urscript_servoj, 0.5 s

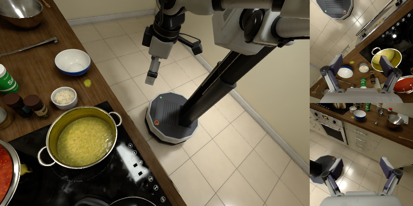R joints 147 55 106 17 -39 57, 525 -345 278, 32 76 -57, 94 -30 13, 96. L joints 170 55 125 -66 -62 32, 396 433 289, 0 0 -100, 0 100 0, 96. Torso joints 830. Camera 420 767 626, -13 -54 -83, -96 -15 25
servoj([2.5651, 0.9657, 1.8580, 0.2919, -0.6751, 0.9880]) # right
rq_move(0) # right
servoj([2.9627, 0.9672, 2.1756, -1.1559, -1.0866, 0.5571]) # left
rq_move(0) # left
set_torso([0.830])

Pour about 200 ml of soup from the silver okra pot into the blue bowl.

servoj([2.5629, 0.9624, 1.8570, 0.2970, -0.6761, 0.9853]) # right
servoj([2.9189, 0.9473, 2.1563, -1.1734, -1.0833, 0.4665]) # left
